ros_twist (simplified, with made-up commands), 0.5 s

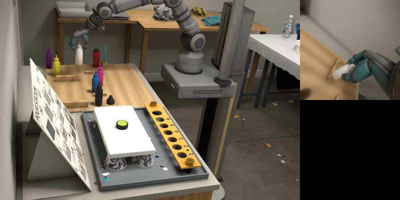R 621 12 162, 0 0 -100, 99 -13 0, 25, tips 13 20 105, 19 57 105, 3 56 105. Base. Camera 772 1614 741, -27 -85 -45, -96 26 10

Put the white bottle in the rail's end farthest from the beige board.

twist: {linear: {x: -0.089, y: 0.206, z: 0.067}, angular: {x: 0.00, y: -0.01, z: 0.46}}
gripper: {position: 0.010}
thumb: {thumb_x: 0.000, thumb_y: 0.000, thumb_z: 0.000}
index: {index_x: 0.000, index_y: 0.000, index_z: 0.000}
middle: {middle_x: 0.000, middle_y: 0.000, middle_z: 0.000}
cmd_vel: {linear: {x: 0.000, y: 0.000}, angular: {z: 0.000}}
